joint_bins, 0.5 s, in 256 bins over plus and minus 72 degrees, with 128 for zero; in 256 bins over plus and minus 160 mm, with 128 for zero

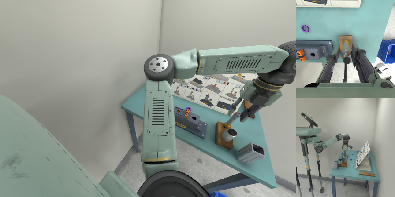R joints -38 113 76 101 64 98 -68, 667 -140 140, 0 0 -100, 1 -100 0, 34. Torso joints 601. Base. Camera 226 45 486, 62 40 -68, 54 -84 0

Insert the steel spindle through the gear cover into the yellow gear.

127 124 133 133 132 123 126 73 128 128 128 128
